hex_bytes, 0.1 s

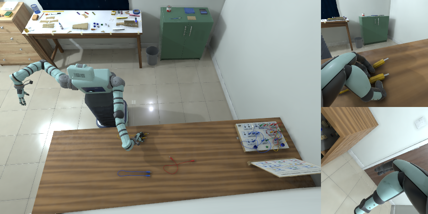R -1106 1198 742, -15 99 0, 8 1 -100, 81, tips 13 -10 103, 18 89 104, 3 90 105. L -79 1389 483, 69 72 6, 7 1 -100, 14, tips 15 -21 90, 14 -57 91, 5 -37 62. Base. Camera 1389, 4 86 51, 100 -5 0

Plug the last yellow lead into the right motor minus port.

800800800800800800000800800800800800800800800800800800800800800800D8A8017E080080482C803800800800800800800
